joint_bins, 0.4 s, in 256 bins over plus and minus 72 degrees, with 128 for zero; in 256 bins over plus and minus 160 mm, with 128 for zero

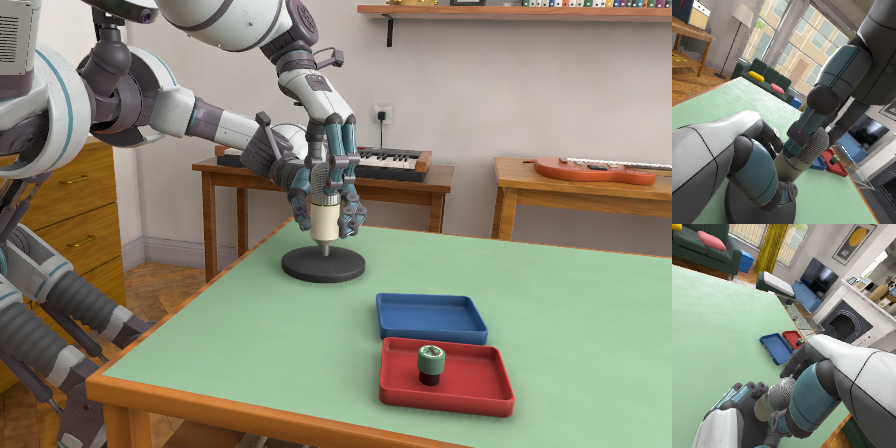R joints -11 136 61 125 85 -97 125, 651 -202 153, 0 0 -100, 61 -79 0, 55, tips 21 20 154, 30 95 154, 6 96 155. L joints 105 30 -79 128 15 -62 139, 650 -201 79, 15 -89 -43, -99 -17 0, 39, tips 22 -28 153, 31 -87 154, 7 -89 154. Torso joints 269. Camera 780 -1011 323, -13 95 -29, 99 15 3

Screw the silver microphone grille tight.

129 105 129 135 116 167 52 118 128 128 128 128 128 128 128 128 128 128 128 128 128 128 128 128 52 128 128 128 128 128 128 128 128 128 127
